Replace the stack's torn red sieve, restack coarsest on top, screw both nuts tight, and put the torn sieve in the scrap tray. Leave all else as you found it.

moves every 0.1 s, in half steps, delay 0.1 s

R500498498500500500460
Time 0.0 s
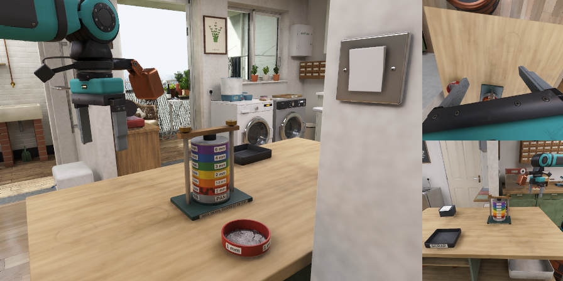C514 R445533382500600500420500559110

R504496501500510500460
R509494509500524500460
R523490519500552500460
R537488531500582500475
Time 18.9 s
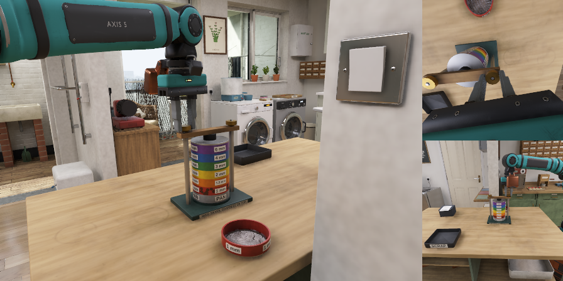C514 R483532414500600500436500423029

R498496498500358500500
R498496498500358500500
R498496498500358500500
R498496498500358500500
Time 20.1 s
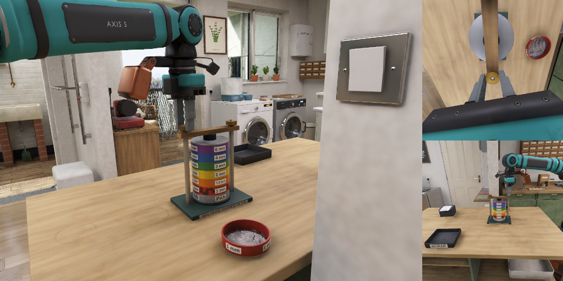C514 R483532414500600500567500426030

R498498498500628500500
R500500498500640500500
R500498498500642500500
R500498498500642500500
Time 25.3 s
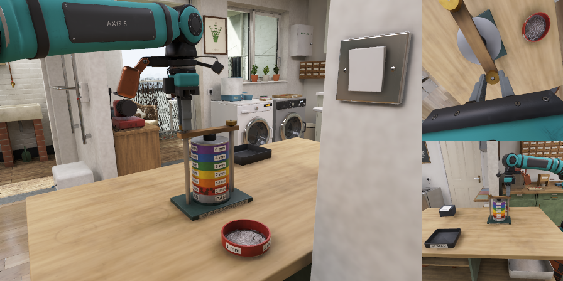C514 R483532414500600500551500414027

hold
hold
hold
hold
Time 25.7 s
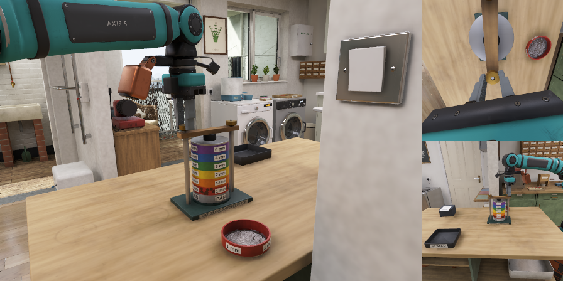C514 R483532414500600500568500427027

R498498498500546500510
R498498498500592500509
R498496498500628500500
R500496498500638500500
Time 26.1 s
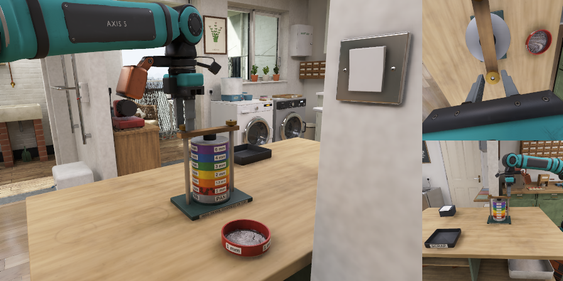C514 R483532414500600500543500410036

R500498498500642500500
R500498498500642500500
R498498498500642500500
R498498498500642500500
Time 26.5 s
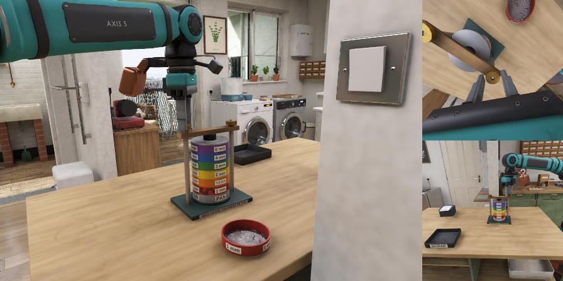C514 R483532414500600500464500407036

R498498498502642500500
R500498498502642500500
R499496496502642500500
R500496498500642500500
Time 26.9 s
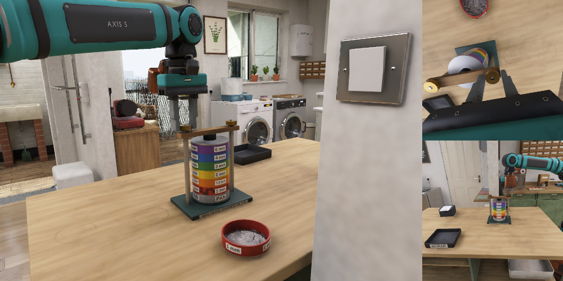C514 R483532414500600500407500462036

R498496498500642500500
R498498498500642500500
R498498498500644498500
R500498498500644498500
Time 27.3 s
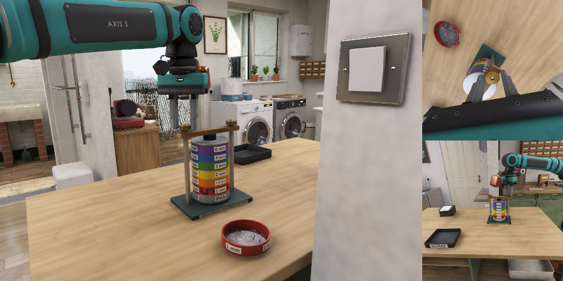C514 R483532414499600500409499542036

R500498498500642498500
R500498498500642500500
R498496498500642500500
R498496498500642500500
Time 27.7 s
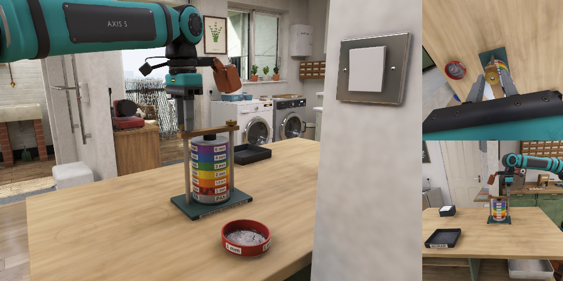C514 R483532414500600500469500595036

R498498498500642500500
R498498498500642500500
R500498498498642500500
R500496498498642500500
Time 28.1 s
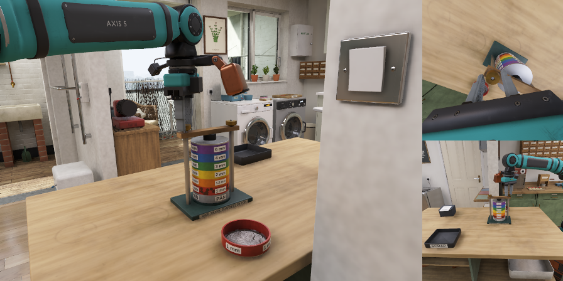C514 R483532414500600501548500587036

R500498498498640500500
R498498498500606500500
R498498498500558500480
R498496498500486500500
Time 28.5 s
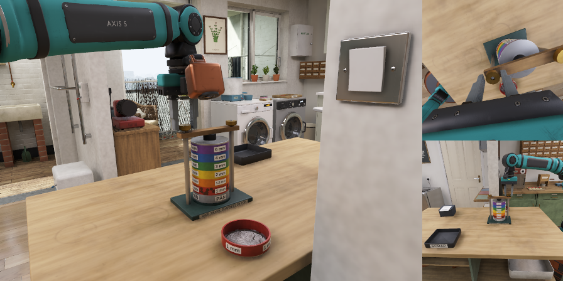C514 R483532414500600500594500533036

R498496498500424500500
R498496498500382500500
R498496498500362500500
R498496498500356500500
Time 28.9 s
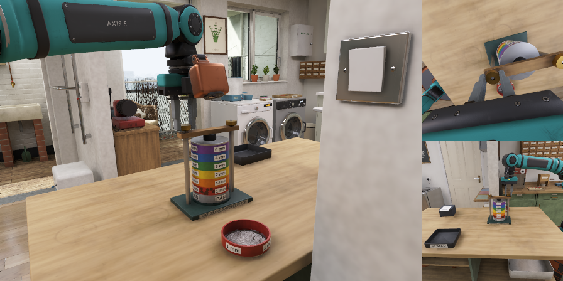C514 R483532414500600500574500567029

R498496498500358500500
R498496498500358500500
R498496498500358500500
R498494498500358500500
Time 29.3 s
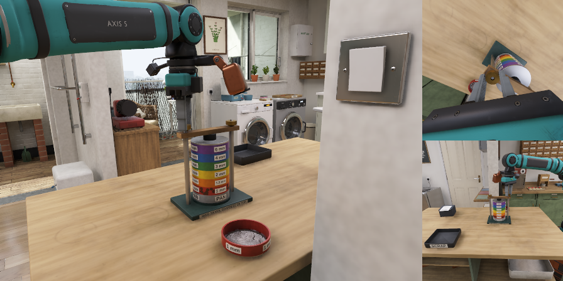C514 R483532414500600500501500600029

R498494498500358500500
R498494498500358500500
R498494498500358500500
R498494498500358500500
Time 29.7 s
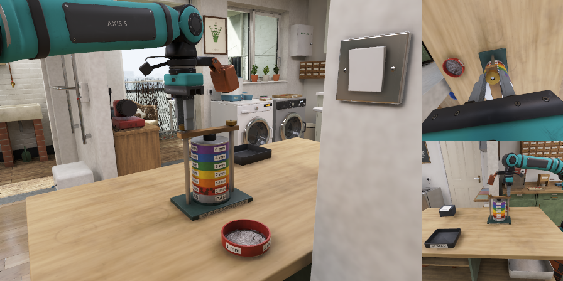C514 R483532414500600500428500569029

R498494498500358500500
R498494498500356500500
R498494498500356500500
R498494498500358500500
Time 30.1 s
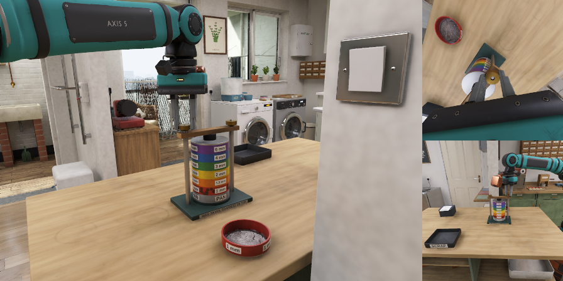C514 R483532414500600500400500494029

R498494498500358500500
R498492498500358500500
R498492498500358500500
R498494498500358502500
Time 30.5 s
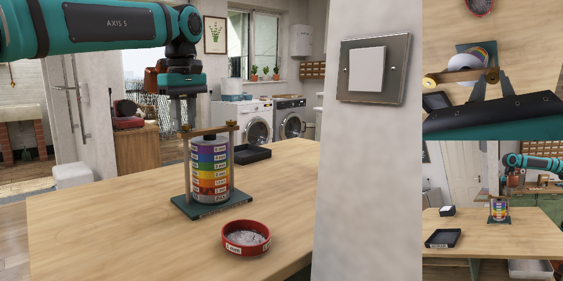C514 R483531414501600500436500423029

R500498498500358502500
R498498500500358500500
R500498498500358500500
R498496498500358498500
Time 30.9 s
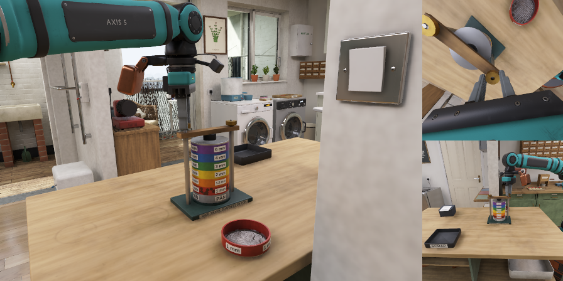C514 R483531414500600501513501401029

R498496498498386500500
R498496498498430500500
hold
R500498498500492500500
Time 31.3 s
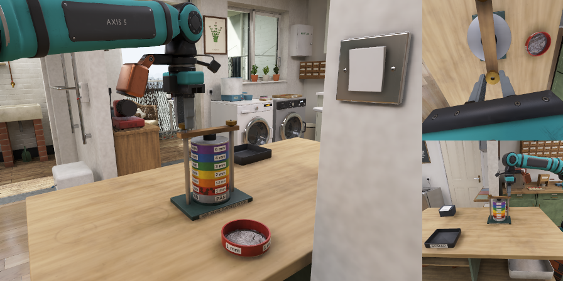C514 R483531414500600500567500425029

hold
hold
R498484498
R498468498
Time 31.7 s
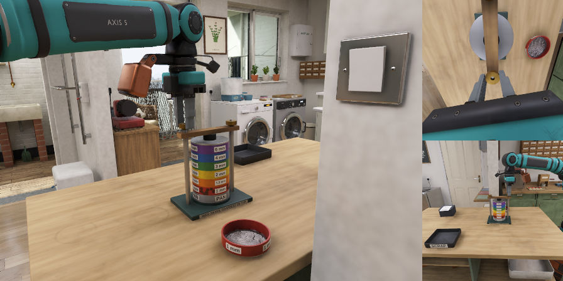C514 R483531414500600500568500426029

R497444496500506500500
R499430490500520500500
R499438476500554500500
R498458460500590500500
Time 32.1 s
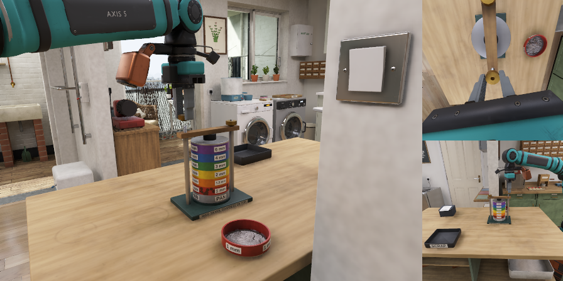C514 R483523413500600500563500422029

R498482446500620500500
R497500440500634500500
R497514440500638500500
R497522440500640500500
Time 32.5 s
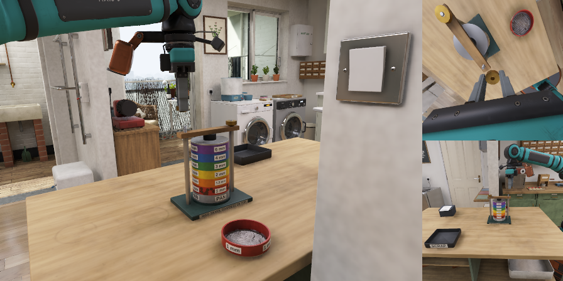C514 R483520405500600500501500400029

R497528438500640500500
R497528438500642498500
R497530438500642498500
R497530438500642498500
